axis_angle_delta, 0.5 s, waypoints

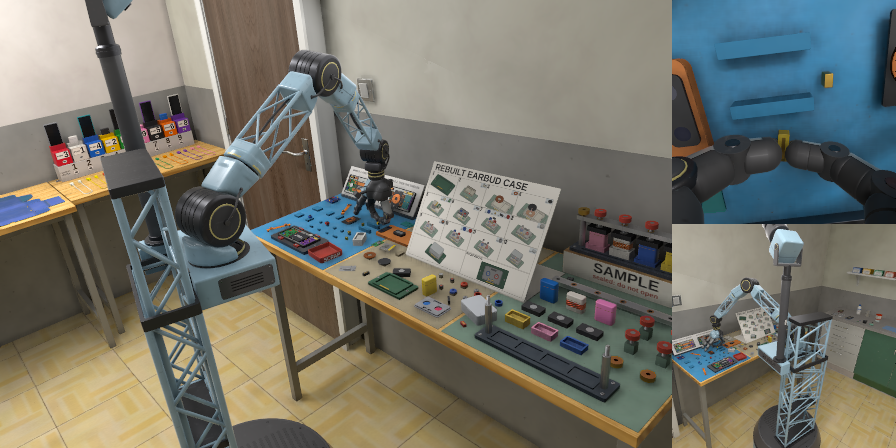R 715 351 10, 0 4 -100, -7 100 4, 2, tips 0 -14 158, 30 118 162, 0 11 160, -30 118 162. Camera -138 -1312 851, 34 85 -41, 90 -42 -12

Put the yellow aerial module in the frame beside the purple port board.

position: -0.4 0.0 1.5; rotation: -0.01 0.01 1.00 1.5; gripper: 0.0; thumb: 0.0 0.1 -0.1; index: 0.0 -0.3 0.2; middle: 0.0 -0.2 -0.1; ring: 0.0 -0.3 0.2
